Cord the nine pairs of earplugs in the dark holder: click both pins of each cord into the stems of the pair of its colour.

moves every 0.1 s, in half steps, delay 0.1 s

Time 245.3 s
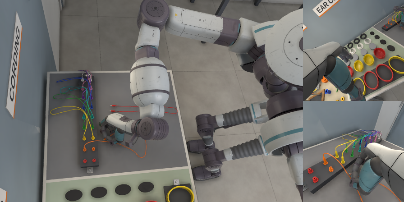C562 R502765340466591475441500581000t524548633i528567635m509554587e538694441 L592705237500600500599500511119t521514652i530370654m506370654e696727210

Ri499507500
hold
hold
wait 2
R500504500
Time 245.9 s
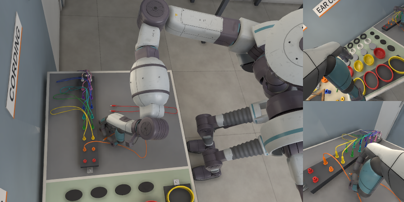C562 R502765340466591475441500581002t524542633i527574635m509554592e538694442 L593705237500600500599500511119t521514652i530370654m506370654e696727210

R500510500
R500512500
R500510500t500503501i500498500
R500508500t500506500i500495500
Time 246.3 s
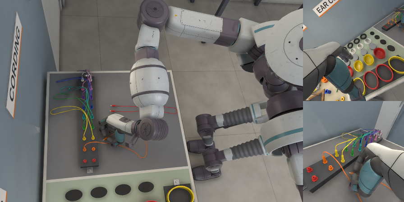C562 R502767340466591475441500581002t524542633i527574635m509554592e538695441 L592705237500600500599500511119t521514652i530370654m506370654e696727210

R500506500t500506500
Ri501495500
Rt500503500i501495500
Ri501495500
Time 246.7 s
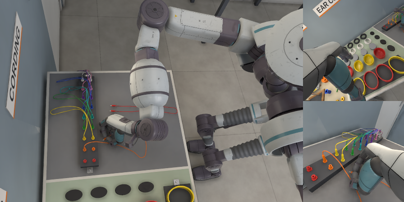C562 R502768340466590475441500581000t524547633i528568636m509554592e538695441 L593705237500600500599500511119t521514652i530370654m506370654e696727210

Rt500500499i500498499
Rt500503498i500496497m500500498
Rt501506497i501494496m500499496
R500500500i501493497
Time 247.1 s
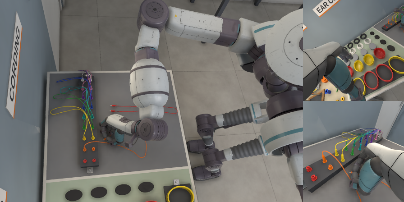C562 R502768340466591475441500581000t524547633i527568636m509554590e538695441 L593705237500600500599500511119t521514652i530370654m506370654e696727210

R500492500t501508497i502492496m500500496
R500478500t501507497m500500496
R498462499501498498500t500505498i501495497m500500496
R498448499502496497500t500504498i500496497m500500496
